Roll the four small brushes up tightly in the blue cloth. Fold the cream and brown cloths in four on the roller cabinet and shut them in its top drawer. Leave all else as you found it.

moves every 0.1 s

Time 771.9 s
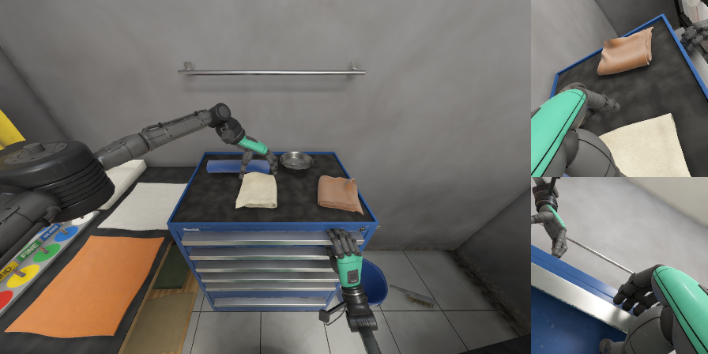C538 R553631333480504598499400504043t515517624i521576625m504576625r487576622l473578609e554611217 L493591371502600492403500475096t515511623i521396625m504396625r487395622l472397603e426542300 E500536

Rt500504500i500496500m500495500r500494499l500495500
Rt500504500i500496500m500495500r500494500l500495500
Rt500504500i500496500m500495500r500495500l500495500
Rt500504500i500496500m500495500r500495500l500495500
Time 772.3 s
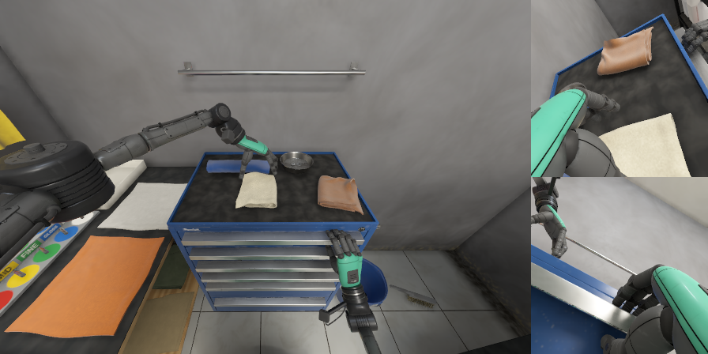C538 R553631333480504598499400504033t515522624i521571625m504569625r487569622l472572609e554611217 L493591371502600492403500475096t515511623i521396625m504396625r487395622l472397603e426542300 E500536

Rt500504500i500496500m500495500r500495500l500495500
Rt500504500i500496500m500495500r500495500l500495500
Rt500505500i500496500m500495500r500495500l500495500
Rt500505500i500496500m500495500r500495500l500495500
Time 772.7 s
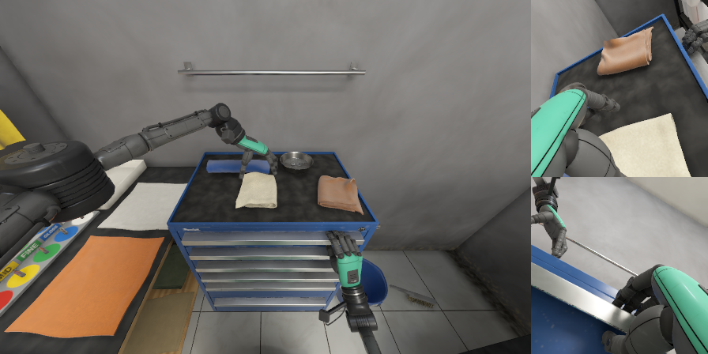C538 R553631333480504598499400504023t515527624i521566625m504563625r487563622l472565609e554611217 L493591371502600492403500475096t515511623i521396625m504396625r487395622l472397603e426542300 E500536

Rt500505500i500496500m500499500r500499500l500495500
Rt499505500i500496500r500501500l500495500
Rt499505500i500496500l500495500
Rt500505500i500496500l501500500
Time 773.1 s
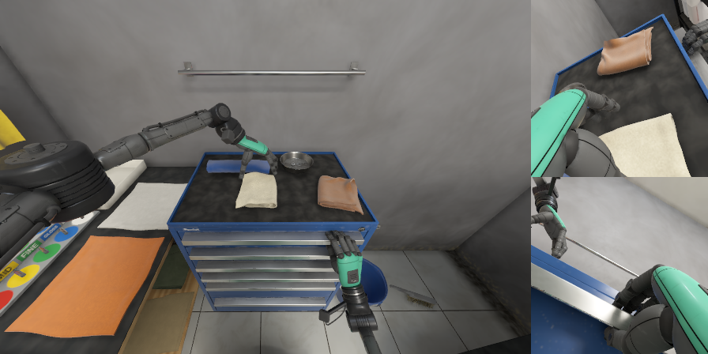C538 R553630333480504598499400503015t515532625i521562626m504563626r487563622l472560610e554611217 L493591371502600492403500475096t515511623i521396625m504396625r487395622l472397603e426542300 E500536

Rt501509497i500496498m500496498r500498499l501498499
Rt502519492i500491496m500493497r500497499
Rt503527488i499486494m500491496r501496499l500497499
Rt503524490
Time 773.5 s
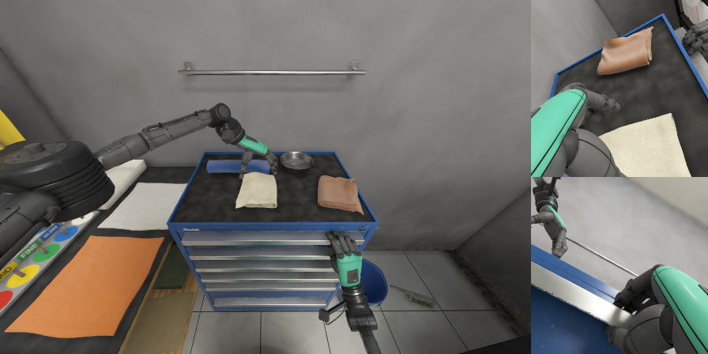C538 R553631334480503598499400503010t515536623i520561624m504562625r488562621l472561609e554611217 L493591371502600492403500475096t515511623i521396625m504396625r487395622l472397603e426542300 E500536

hold
Ri500486495r500496499
Rt503522491m501492497
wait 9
R500500497
R500500495
